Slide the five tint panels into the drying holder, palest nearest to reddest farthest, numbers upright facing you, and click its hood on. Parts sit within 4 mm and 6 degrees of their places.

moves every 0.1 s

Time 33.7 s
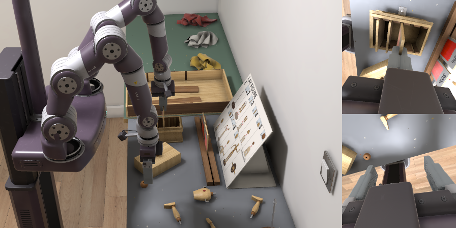C534 R479781578501600500495500400094e455658574 L488793693498600509600501506004e472668681

L499503499
hold
hold
hold
L498507501497500499500
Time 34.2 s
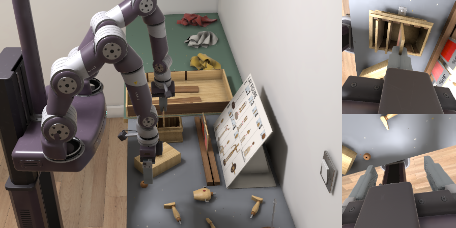C534 R479781578501600500495500400094e455658574 L488794693498600509600501506004e472668681

L498516503495500499500
L498524504494500499500
L499527504495500499500
L500525502496500500500
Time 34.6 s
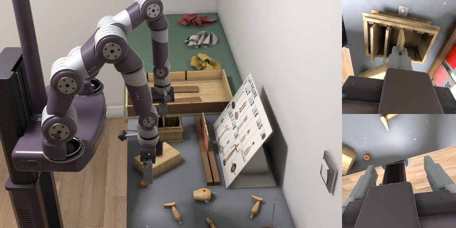C534 R479781578501600500495500400094e455658574 L488805695499600501600501507004e477676689

L500521501
L500513500
L499506499500500499511
hold
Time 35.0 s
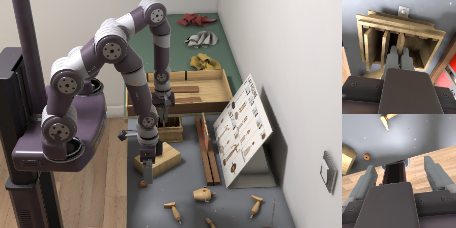C534 R479781578501600500495500400094e455658574 L488810695499600500600501506010e480682691

hold
hold
hold
hold
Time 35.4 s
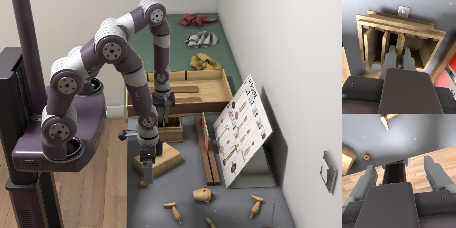C534 R479781578501600500495500400094e455658574 L488810695499600500600501506015e480682691

L499490500500500502500
L499482500500500503500
L501474497500500503500
L504466495
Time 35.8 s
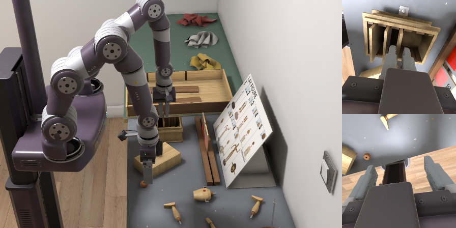C534 R479781578501600500495500400094e455658574 L489802694496600500600504507015e478677689

L515466489
L529473481499500499511
L541483475499500498500
L545490472499500497500
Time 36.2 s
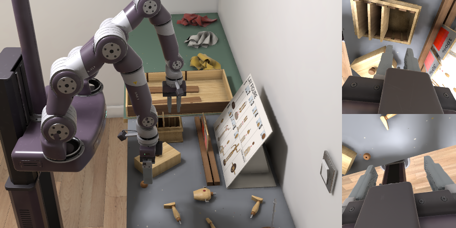C534 R479781578501600500494500400094e455658574 L500792688497600500600503506026e476669680

L546495472500500497500
L546498472
L546501472
L545505472
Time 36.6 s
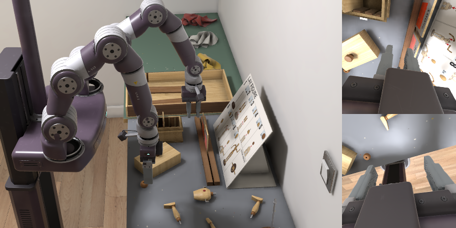C534 R479781578501600500495500400094e455658574 L522792675499600500600501506026e482674671

L538509477
L527513484
L514511491
L505505496
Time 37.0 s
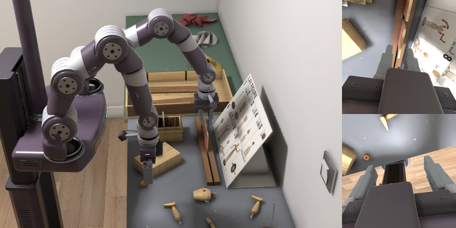C534 R479781578501600500495500400094e455658574 L531797669499600500600501506026e488683666

hold
hold
L499500500
L500506500500500499500
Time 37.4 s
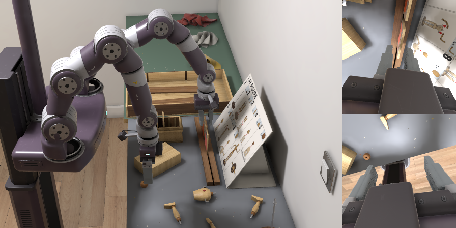C534 R479781578501600500495500400094e455658574 L532797669500600500600500506026e488684666

L501513500
L501520501
L501524501
L501522500
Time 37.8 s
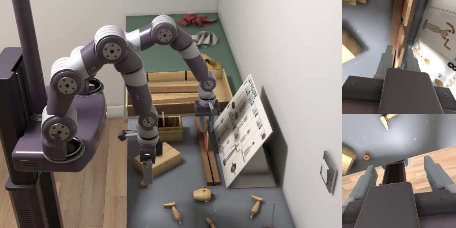C534 R479781578501600500495500400094e455658574 L532806669500600500600500506026e491690667

L500517499
L499510499
L499504500
hold
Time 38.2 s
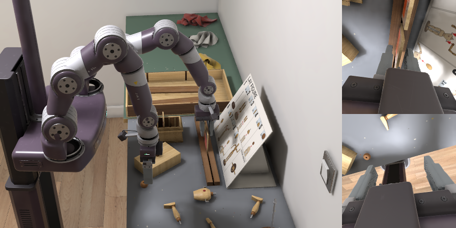C534 R479781578501600500495500400094e455658574 L532810669500600500600500506026e492694667

L499499500
L499499500500500500474
hold
hold
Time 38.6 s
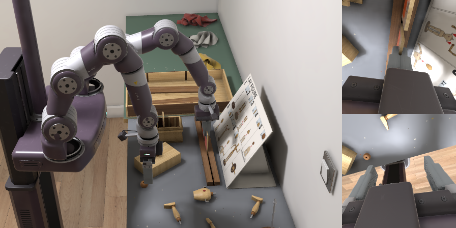C534 R479781578501600500495500400094e455658574 L532810669500600500600500506004e492694667

hold
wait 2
L499489499
L499478499
L498468500
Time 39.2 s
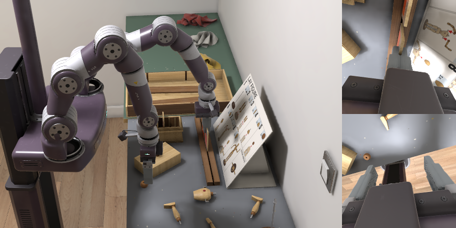C534 R479781578501600500495500400094e455658574 L532805669501600500600499506004e491691667

L497461501
L492455504501500500500
L485454508
L475459515502500501500
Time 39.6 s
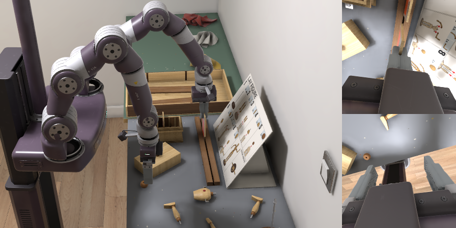C534 R479781578501600500495500400094e455658574 L528787672502600501600498506004e484676667

L466467522502500501500
L460479526503499501500
L457489528503499502500
L455497529503500502500
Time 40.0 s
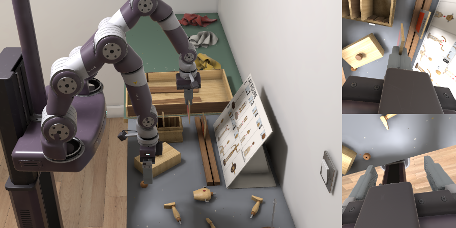C534 R479781578501600500495500400094e455658574 L512779683501600504600499507004e474664672

L455503529504500501500
L457511528504500501500
L462518524503500501500
L474522516
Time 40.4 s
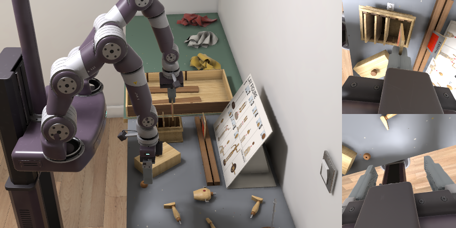C534 R479781578501600500495500400094e455658574 L496785694500600508600500507004e469662679

L487522507
L496513501
L499504499
hold
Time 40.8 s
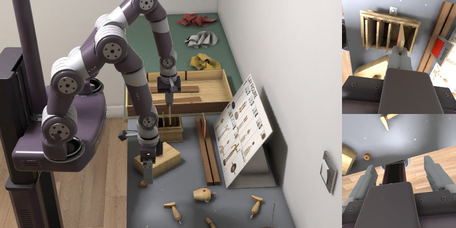C534 R479781578501600500494500400094e455658574 L495790695500600509600500507004e472666682

hold
hold
hold
L499500499
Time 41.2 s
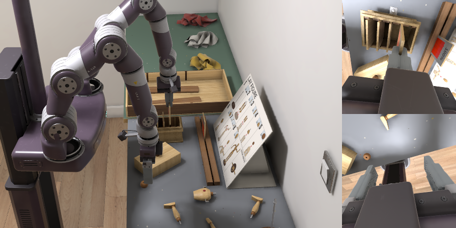C534 R479781578501600500495500400094e455658574 L495790695500600509600500507004e472666682

L499502499501500501500
L499504498
L499504497500500501500
L499504497
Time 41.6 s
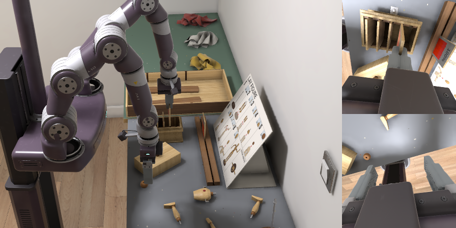C534 R479781578501600500495500400094e455658574 L495791694498600509600501507004e473667681

L499504497
L499505498
L499505498
L499503499
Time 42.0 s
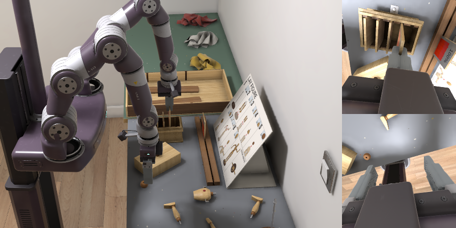C534 R479781578501600500495500400094e455658574 L495794693498600509600501507004e475669681

hold
hold
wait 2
L498507502498500500500
L498516504495500499500
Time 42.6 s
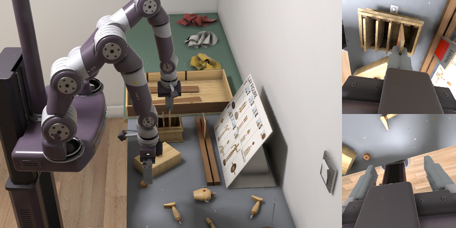C534 R479781578501600500495500400094e455658574 L495795694498600508600501507004e476670682

L499524505494500499500
L499527505495500500500
L499525503497500500500
L499520501
